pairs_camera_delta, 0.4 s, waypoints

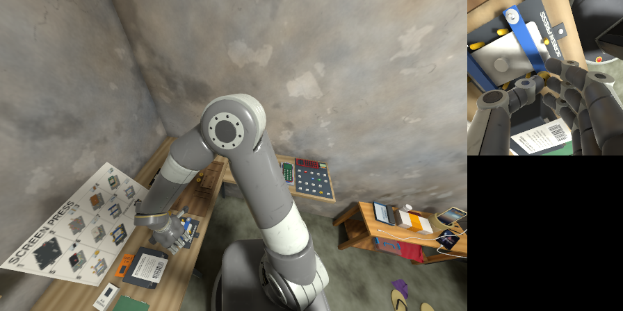R -246 365 680, 3 69 73, 76 46 -46, 3, tips 0 -13 175, 30 8 177, 0 12 179, -30 8 177. Base. Camera 831, 0 -67 -74

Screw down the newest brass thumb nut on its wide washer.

position x=+0 y=+0 z=+0 rotation rx=-0.1 ry=+25.4 rz=+28.0 grip=-3 thumb thumb_x=+0 thumb_y=+6 thumb_z=-2 index index_x=+0 index_y=-1 index_z=+0 middle middle_x=+0 middle_y=-7 middle_z=-2 ring ring_x=+0 ring_y=-1 ring_z=+0 | base forward=+0 left=+0 turn_left=+0.0
